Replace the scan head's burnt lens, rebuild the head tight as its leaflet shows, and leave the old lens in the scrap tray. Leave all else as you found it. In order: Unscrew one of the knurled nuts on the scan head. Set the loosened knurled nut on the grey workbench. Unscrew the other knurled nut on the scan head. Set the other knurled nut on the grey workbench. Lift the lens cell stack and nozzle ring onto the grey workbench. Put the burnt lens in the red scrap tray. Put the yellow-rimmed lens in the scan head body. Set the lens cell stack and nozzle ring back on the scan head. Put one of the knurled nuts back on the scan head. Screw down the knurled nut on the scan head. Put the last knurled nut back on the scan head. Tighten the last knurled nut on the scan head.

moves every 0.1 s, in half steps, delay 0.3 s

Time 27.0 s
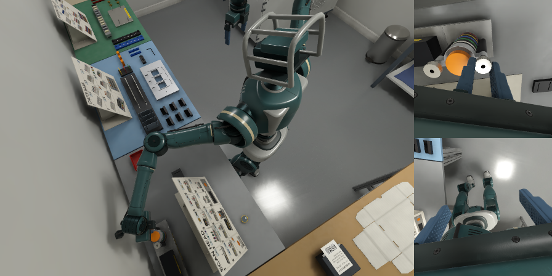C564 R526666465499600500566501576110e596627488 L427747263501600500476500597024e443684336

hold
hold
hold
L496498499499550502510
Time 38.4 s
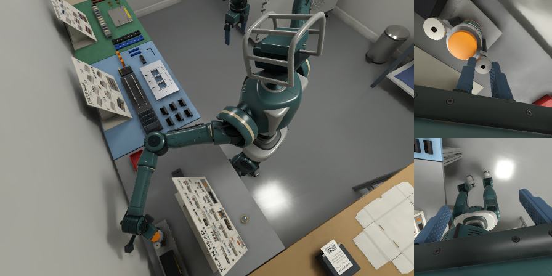C564 R526666465499600500566501576110e596627488 L427747263500600500417500556024e443684336

L500502500500600500500e500502500
L500502500500618500500
L500498500500618500500
L500498500500620500500
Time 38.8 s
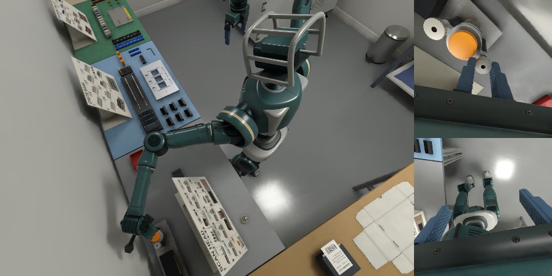C564 R526666466499600500566501576110e596627488 L427747263500600500424500566025e443684336

L500500500500620500500
L500500500500618500500e500500500
L500500500500618500500
L501500498500618500500
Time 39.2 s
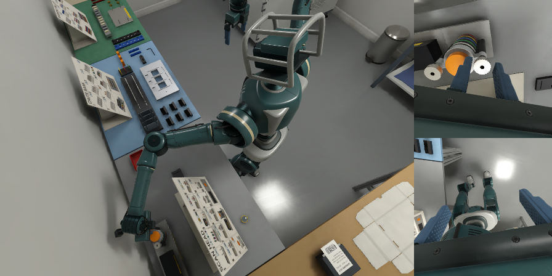C564 R526666466500600500566501576110e596627488 L427747263500600500504500600034e443683336

L500500500500618500500
L500500500500618500500
L500500500499620502500
L500500500499620502500e499500502
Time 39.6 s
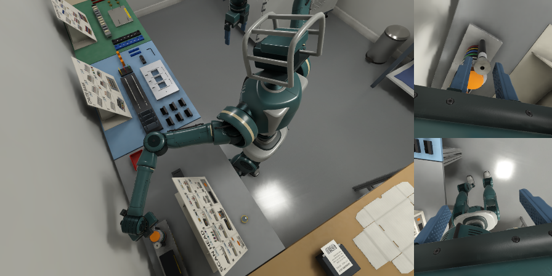C564 R526666465500600500566501576110e596627488 L427747263500600500580500560034e443683335

L500500500500618500500
L498500499500618500500
L498502499500618500500
L500500500500618500500
